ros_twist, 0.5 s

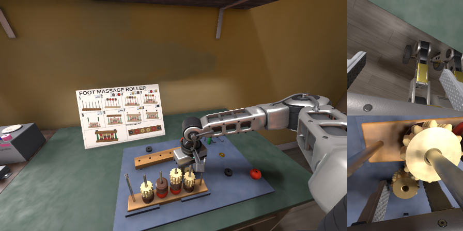R 367 -245 774, 0 0 -100, 9 100 0, 49. L 289 281 1016, 0 0 -100, 0 -100 0, 110. Base. Camera 119 -43 1216, 76 -41 -51, -48 -88 0

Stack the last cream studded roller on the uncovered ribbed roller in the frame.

right_twist: {linear: {x: 0.000, y: 0.000, z: -0.016}, angular: {x: 0.00, y: 0.00, z: 0.00}}
right_gripper: {position: 0.049}
left_twist: {linear: {x: 0.000, y: 0.000, z: 0.000}, angular: {x: 0.00, y: 0.00, z: 0.00}}
left_gripper: {position: 0.110}
cmd_vel: {linear: {x: 0.000, y: 0.000}, angular: {z: 0.000}}
